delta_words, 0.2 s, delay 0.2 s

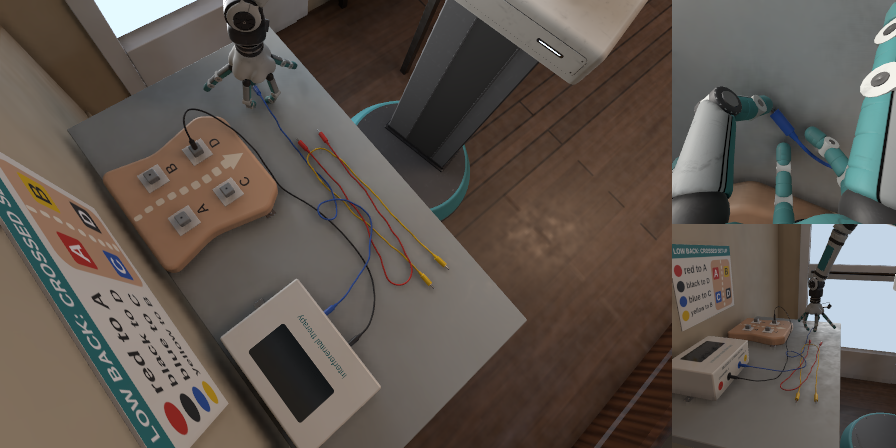R -114 789 578, 0 100 -1, 38 -1 -93, 50, tips 0 -33 146, 113 -37 129, 19 27 147, -20 27 146, -112 -36 129. Base. Camera 804, 11 95 28, 99 -11 0

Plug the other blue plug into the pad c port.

R right 0 tipaway 0 close 1t500499500i499500501m498497501r503497500l500500500 B500500500
